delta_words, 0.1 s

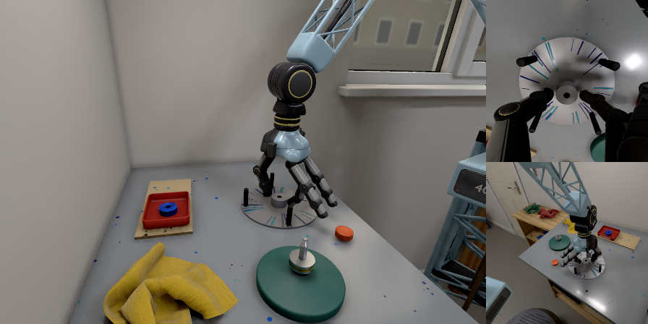R 105 326 578, 0 100 0, 78 0 -62, 48, tips 0 -37 176, 30 124 157, 0 34 178, -30 125 157. Camera 361, 1 38 92, 100 -3 0

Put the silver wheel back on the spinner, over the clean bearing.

R down 7 tipaway 0 close 9t500505500i500500500m500495500r500500500
